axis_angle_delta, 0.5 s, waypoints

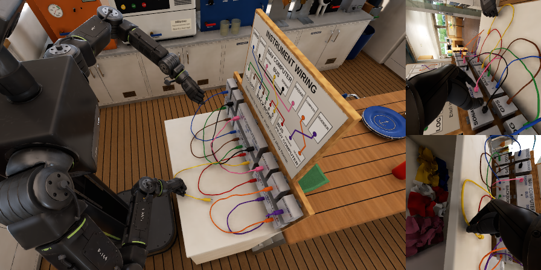R 331 -105 815, 39 -41 -82, 72 69 0, 0, tips 12 35 106, 14 46 106, 6 37 54, -8 35 48, -18 34 44. L 498 218 1033, 69 0 -72, 0 100 -1, 17, tips 13 -19 105, 13 -60 105, 6 -36 62, -8 -34 55, -18 -33 50. Base. Camera 353 -406 1661, 13 56 -82, 97 -24 -1

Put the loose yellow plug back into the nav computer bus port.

right position: -0.3 0.2 0.0; gripper: 0.0; thumb: 0.0 0.9 -0.3; index: 0.2 -1.2 -0.4; middle: 0.0 0.0 0.2; ring: -0.1 0.1 0.0; little: 0.0 0.0 0.0
left position: 0.0 0.0 0.0; gripper: 1.7; thumb: 0.0 0.0 0.0; index: 0.1 0.0 0.0; middle: 0.0 0.0 0.0; ring: 0.0 0.0 0.0; little: 0.0 0.0 0.0
base: 0.0 0.0 0.0
